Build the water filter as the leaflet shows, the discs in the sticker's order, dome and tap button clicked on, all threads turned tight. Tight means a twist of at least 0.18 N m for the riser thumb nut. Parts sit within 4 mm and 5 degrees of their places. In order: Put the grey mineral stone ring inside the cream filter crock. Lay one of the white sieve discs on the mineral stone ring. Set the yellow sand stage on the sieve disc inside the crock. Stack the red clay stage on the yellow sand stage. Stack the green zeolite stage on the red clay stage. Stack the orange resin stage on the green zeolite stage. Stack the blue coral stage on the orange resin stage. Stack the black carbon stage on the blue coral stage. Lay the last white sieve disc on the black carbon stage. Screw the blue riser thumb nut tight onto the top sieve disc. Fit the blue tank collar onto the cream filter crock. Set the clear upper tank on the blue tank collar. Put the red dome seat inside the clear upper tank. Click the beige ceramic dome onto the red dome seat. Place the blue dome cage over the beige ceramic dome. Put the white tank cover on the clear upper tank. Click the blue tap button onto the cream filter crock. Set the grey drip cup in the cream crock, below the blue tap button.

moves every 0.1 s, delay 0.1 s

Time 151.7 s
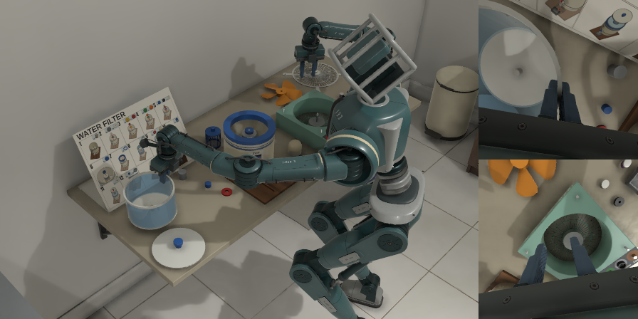C540 R570840799500600500598500517037e642805810 L437860664486598511556499583005e508808616

L527461521e501482495
L530463523
L531465524
L532467525
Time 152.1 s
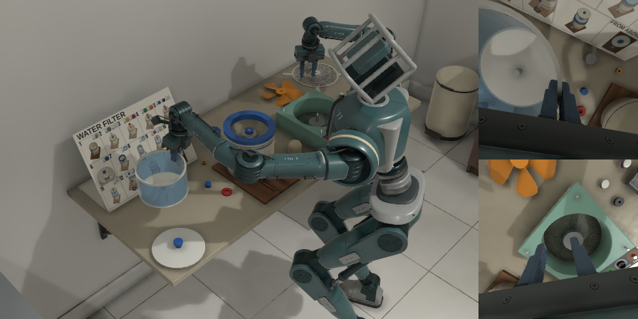C540 R570840799500600500598500517037e642805810 L450840674486598511556499583005e509799614

L533468526
L533469526
L533470527e502482512
L534472528e502482515
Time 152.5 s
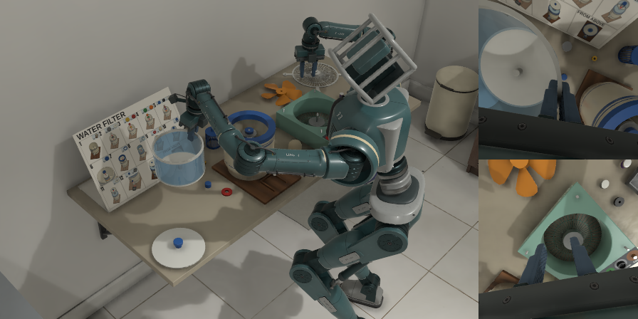C540 R570840799500600500598500517037e642805810 L463828683486598511556499583005e509795616

L535473527e502484516
L536475528e502485518
L537478528e503485520
L538481529e504486522
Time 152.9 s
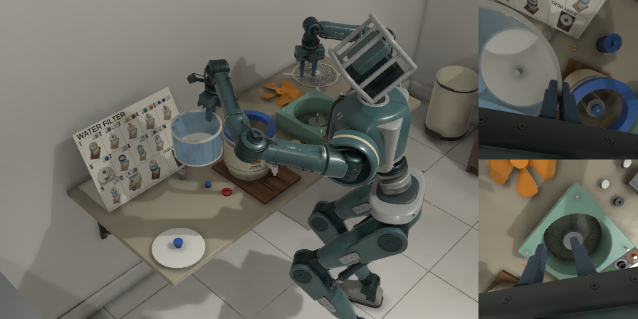C540 R570840799500600500598500517037e642805810 L478817696485598511556499583005e510787623

L538484530499500500500e505487524
L540488531e506487526
L540493531
L540498532
